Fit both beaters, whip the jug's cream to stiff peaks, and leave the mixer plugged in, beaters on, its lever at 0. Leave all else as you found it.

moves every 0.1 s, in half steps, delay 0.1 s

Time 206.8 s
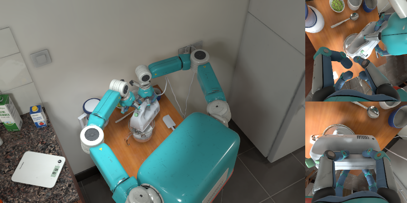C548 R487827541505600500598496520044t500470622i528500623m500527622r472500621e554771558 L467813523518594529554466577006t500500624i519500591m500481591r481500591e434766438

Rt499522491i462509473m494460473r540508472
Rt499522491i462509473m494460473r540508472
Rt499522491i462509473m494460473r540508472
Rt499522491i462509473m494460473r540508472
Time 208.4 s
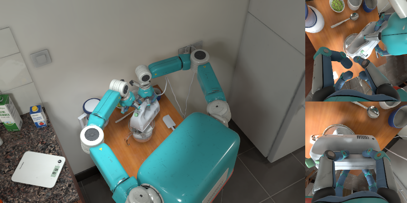C548 R487827541505600500598496520044t500470622i528500623m500527622r472500621e554771558 L468813523518594529554466577006t500500624i519500591m500481591r481500591e434766438

Rt499522491i462509473m494460473r540509472
Rt499522491i462509473m494460473r540509472
Rt499522491i462509473m494460473r540509472
Rt499522491i462509473m494460473r540509472
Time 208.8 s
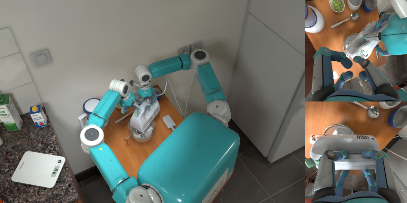C548 R487827541505600500598496520044t500470622i528500623m500527622r472500621e554771558 L468813523518594529554466577006t500500624i519500591m500481591r481500591e434766438

Rt499522491i462509473m494460473r540509472
Rt499522491i462509473m494460473r540509472
Rt499522491i462509473m494460473r540509472
Rt499522491i462509473m494460473r540509472
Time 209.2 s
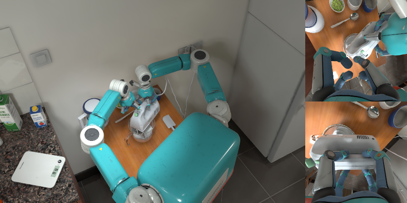C548 R487827541505600500598496520044t500470622i528500623m500527622r472500621e554771558 L467813523518594529554466577006t500500624i519500591m500481591r481500591e434766438

Rt499522491i462509473m494460473r540509472
Rt499522491i462509473m494460473r540509472
Rt499522491i462509473m494460473r540509472
Rt499522491i462509473m494460473r540509472
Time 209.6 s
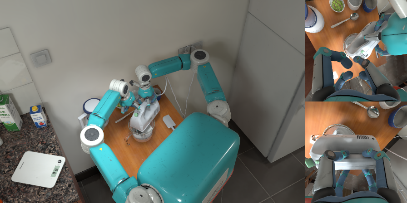C548 R487827541505600500598496520044t500470622i528500623m500527622r472500621e554771558 L468813523518594529554466577006t500500624i519500591m500481591r481500591e434766438

Rt499522491i462509473m494460473r540509472
Rt499522491i462509473m494460473r540509472
Rt499522491i462509473m494460473r540509472
Rt499522491i462509473m494460473r540509472
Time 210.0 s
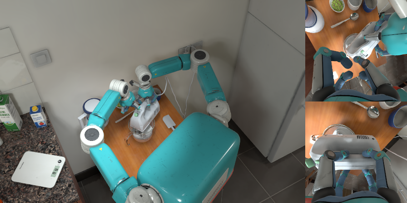C548 R487827541505600500598496520044t500470622i528500623m500527622r472500621e554771558 L468813523518594529554466577006t500500624i519500591m500481591r481500591e434766438

Rt499522491i462509473m494460473r540509472
Rt499522491i462509473m494460473r540509472
Rt499522491i462509473m494460473r540509472
Rt499522491i462509473m494460473r540509472
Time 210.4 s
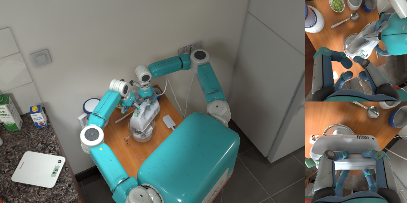C548 R487827541505600500598496520044t500470622i528500623m500527622r472500621e554771558 L467813523518594529554466577006t500500624i519500591m500481591r481500591e434766438

Rt499522491i462509473m494460473r540509472
Rt499522491i462509473m494460473r540509472
Rt499522491i462509473m494460473r540509472
Rt499522491i462509473m494460473r540509472
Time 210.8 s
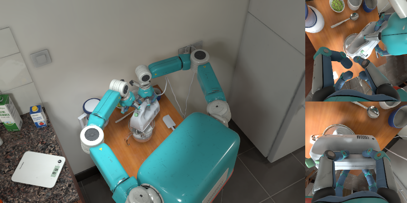C548 R487827541505600500598496520044t500470622i528500623m500527622r472500621e554771558 L468813523518594529554466577006t500500624i519500591m500481591r481500591e434766438

Rt499522491i462509473m494460473r540509472
Rt499522491i462509473m494460473r540509472
Rt499522491i462509473m494460473r540509472
Rt499522491i462509473m494460473r540509472
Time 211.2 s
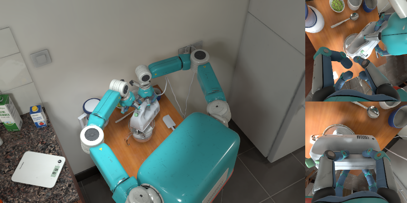C548 R487827541505600500598496520044t500470622i528500623m500527622r472500621e554771558 L467813523518594529554466577006t500500624i519500591m500481591r481500591e434766438

Rt499522491i462509473m494460473r540509472
Rt499522491i462509473m494460473r540509472
Rt499522491i462509473m494460473r540509472
Rt499522491i462509473m494460473r540509472
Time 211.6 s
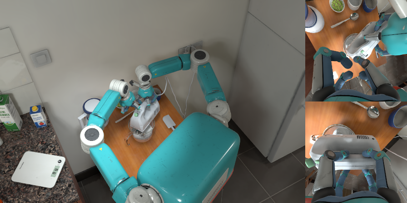C548 R487827541505600500598496520044t500470622i528500623m500527622r472500621e554771558 L467813523518594529554466577006t500500624i519500591m500481591r481500591e434766438

Rt499522491i462509473m494460473r540509472
Rt499522491i462509474m494460473r540509473
Rt499522491i462509474m494460473r540509473
Rt499522491i462509473m494460473r540509472
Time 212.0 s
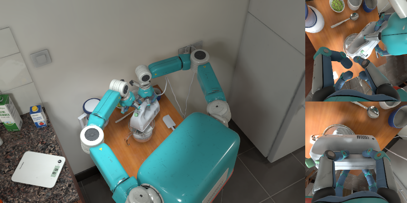C548 R487827541505600500598496520044t500470622i528500623m500527622r472500621e554771558 L467813523518594529554466577006t500500624i519500591m500481591r481500591e434766438

Rt499522491i462508473m494460473r540509472
Rt499521491i462508473m494460473r540509472
Rt499521491i462508473m494460473r540509472
Rt499522491i462508474m494460473r540509473
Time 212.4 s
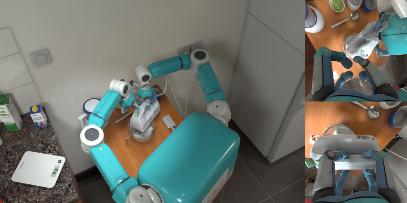C548 R487827541505600500598496520044t500470622i528500623m500527622r472500621e554771558 L467813523518594529554466577006t500500624i519500591m500481591r481500591e434766438

Rt499522491i462508473m494460473r540509472
Rt499522491i462508473m494460473r540509472
Rt499521491i462508473m494460473r540509472
Rt499521491i462508473m494460473r540509472
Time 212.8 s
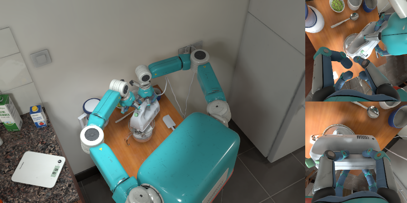C548 R487827541505600500598496520044t500470622i528500623m500527622r472500621e554771558 L468813523518594529554466577006t500500624i519500591m500481591r481500591e434766438

Rt499522491i462508473m494460473r540509472
Rt499522491i462508473m494460473r540509472
Rt499521491i462508473m494460473r540509472
Rt499521491i462508473m494460473r540509472
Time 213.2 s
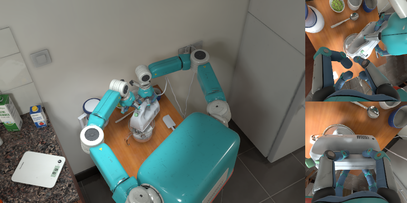C548 R487827541505600500598496520044t500470622i528500623m500527622r472500621e554771558 L468813523518594529554466577006t500500624i519500591m500481591r481500591e434766438

Rt499521491i462508473m494460473r540509472
Rt499522491i462508473m494460473r540509472
Rt499522491i462508473m494460473r540509472
Rt499521491i462508473m494460473r540509472
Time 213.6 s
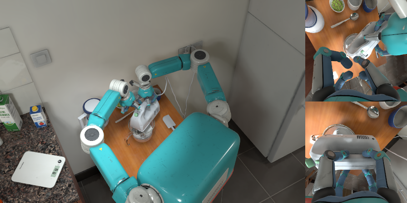C548 R487827541505600500598496520044t500470622i528500623m500527622r472500621e554771558 L467813523518594529554466577006t500500624i519500591m500481591r481500591e434766438

Rt499521491i462508473m494460473r540509472
Rt499521491i462508474m494460473r540509473
Rt499521491i462508473m494460473r540509472
Rt499521491i462508473m494460473r540509472
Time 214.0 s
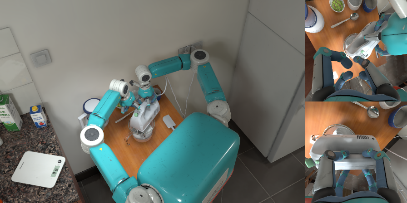C548 R487827541505600500598496520044t500470622i528500623m500527622r472500621e554771558 L468813523518594529554466577006t500500624i519500591m500481591r481500591e434766438

Rt499521491i462508473m494460473r540509472
Rt499521491i462508473m494460473r540509472
Rt499521491i462508473m494460473r540509472
Rt499521491i462508473m494460473r540509472
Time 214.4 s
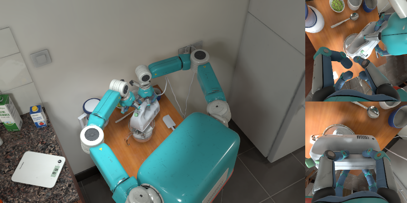C548 R487827541505600500598496520044t500470622i528500623m500527622r472500621e554771558 L467813523518594529554466577006t500500624i519500591m500481591r481500591e434766438

Rt499521491i462508473m494460473r540509472
Rt499521491i462508473m494460473r540509472
Rt499521491i462508473m494460473r540509472
Rt499521491i462508473m494460473r540509472
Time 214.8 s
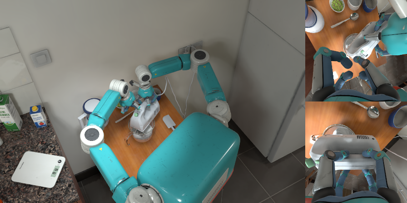C548 R487827541505600500598496520044t500470622i528500623m500527622r472500621e554771558 L467813523518594529554466577006t500500624i519500591m500481591r481500591e434766438

Rt499521491i462508474m494460473r540509473
Rt499521491i462508473m494460473r540509472
Rt499521491i462508473m494460473r540509472
Rt499521491i462508473m494460473r540509472
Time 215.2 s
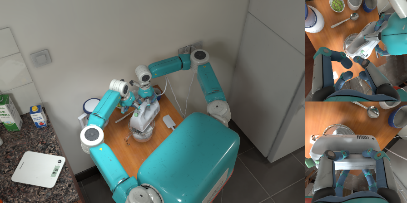C548 R487827541505600500598496520044t500470622i528500623m500527622r472500621e554771558 L467813523518594529554466577006t500500624i519500591m500481591r481500591e434766438

Rt499521491i462508473m494460473r540509472
Rt499521491i462508473m494460473r540509472
Rt499521491i462508473m494460473r540509472
Rt499521491i462508473m494460473r540509472
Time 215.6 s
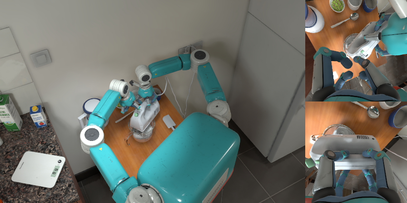C548 R487827541505600500598496520044t500470622i528500623m500527622r472500621e554771558 L468813523518594529554466577006t500500624i519500591m500481591r481500591e434766438

Rt499521491i462508473m494460473r540509472
Rt499521491i462508473m494460473r540509472
Rt499521491i462508473m494460473r540509472
Rt499521491i462508473m494460473r540509472
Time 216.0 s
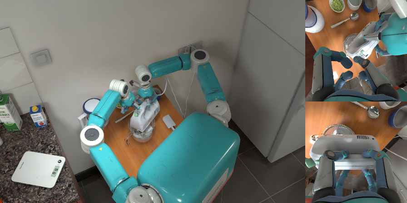C548 R487827541505600500598496520044t500470622i528500623m500527622r472500621e554771558 L468813523518594529554466577006t500500624i519500591m500481591r481500591e434766438

Rt499521491i462508473m494460473r540509472
Rt499521491i462508473m494460473r540509472
Rt499521491i462508473m494460473r540509472
Rt499521491i462508473m494460473r540509472
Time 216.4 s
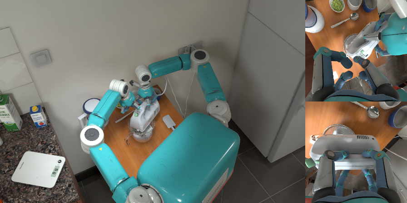C548 R487827541505600500598496520044t500470622i528500623m500527622r472500621e554771558 L467813523518594529554466577006t500500624i519500591m500481591r481500591e434766438

Rt499521491i462508473m494460473r540509472
Rt499521491i462508473m494460473r540509472
Rt499521491i462508473m494460473r540509472
Rt499521491i462508473m494460473r540509472
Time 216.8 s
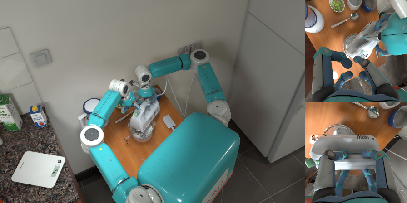C548 R487827541505600500598496520044t500470622i528500623m500527622r472500621e554771558 L468813523518594529554466577006t500500624i519500591m500481591r481500591e434766438

Rt499521491i462508473m494460473r540509472
Rt499521491i462508473m494460473r540509472
Rt499521491i462508473m494460473r540509472
Rt499521491i462508473m494460473r540509472
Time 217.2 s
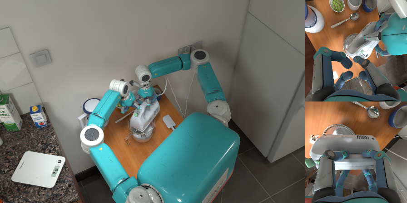C548 R487827541505600500598496520044t500470622i528500623m500527622r472500621e554771558 L468813523518594529554466577006t500500624i519500591m500481591r481500591e434766438

Rt499521491i462508473m494460473r540509472
Rt499521491i462508473m494460473r540509472
Rt499521491i462508473m494460473r540509472
Rt499521491i462508473m494460473r540509472
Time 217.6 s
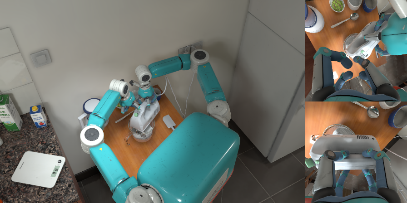C548 R487827541505600500598496520044t500470622i528500623m500527622r472500621e554771558 L468813523518594529554466577006t500500624i519500591m500481591r481500591e434766438

Rt499521491i462508473m494460473r540509472
Rt499521491i462508473m494460473r540509472
Rt499521491i462508473m494460473r540509472
Rt499521491i462508473m494460473r540509472
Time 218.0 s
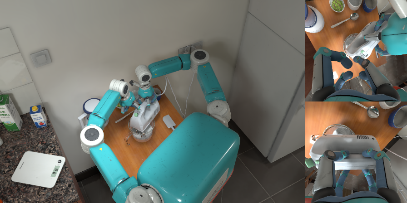C548 R487827541505600500598496520044t500470622i528500623m500527622r472500621e554771558 L468813523518594529554466577006t500500624i519500591m500481591r481500591e434766438

Rt499521491i462508473m494460473r540509472
Rt499521491i462508473m494460473r540509472
Rt499521491i462508473m494460473r540510472
Rt499521491i462508473m494460473r540510472
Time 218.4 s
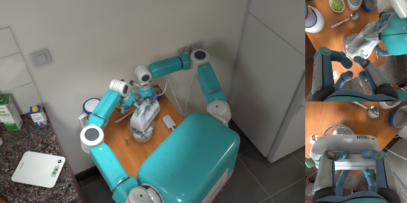C548 R487827541505600500598496520044t500470622i528500623m500527622r472500621e554771558 L467813523518594529554466577006t500500624i519500591m500481591r481500591e434766438

Rt499521491i462508473m494460473r540510472
Rt499521491i462508473m494460473r540510472
Rt499521491i462508473m494460473r540510472
Rt499521491i462508473m494460473r540510472
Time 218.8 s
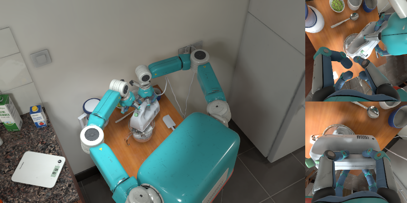C548 R487827541505600500598496520044t500470622i528500623m500527622r472500621e554771558 L467813523518594529554466577006t500500624i519500591m500481591r481500591e434766438

Rt499521491i462508473m494460473r540510472
Rt499521491i462508473m494460473r540510472
Ri462508474m494460474r540510473
Ri462508474m494460474r540510473
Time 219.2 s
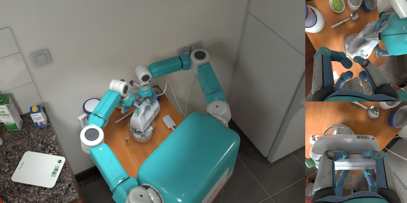C548 R487827541505600500598496520044t500470622i528500623m500527622r472500621e554771558 L467813523518594529554466577006t500500624i519500591m500481591r481500591e434766438

Rt499521491i462508473m494460473r540510472
Rt499521491i462508473m494460473r540510472
Rt499521491i462508473m494460473r540510472
Rt499521491i462508473m494460473r540510472
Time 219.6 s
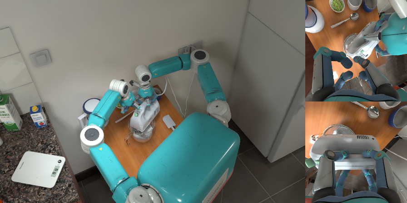C548 R487827541505600500598496520044t500470622i528500623m500527622r472500621e554771558 L467813523518594529554466577006t500500624i519500591m500481591r481500591e434766438

Rt499521491i462508474m494460473r540510473
Rt499521491i462508474m494460473r540510473
Rt499521491i462508473m494460473r540510472
Rt499521491i462508473m494460473r540510472
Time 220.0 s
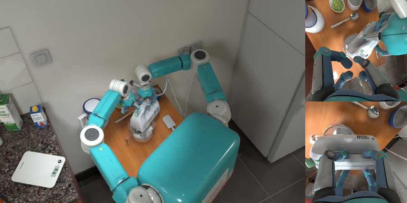C548 R487827541505600500598496520044t500470622i528500623m500527622r472500621e554771558 L467813523518594529554466577006t500500624i519500591m500481591r481500591e434766438

Rt499521491i462508473m494460473r540510472
Rt499521491i462508474m494460473r540510473
Rt499521491i462508474m494460473r540510473
Rt499521491i462508473m494460473r540510472
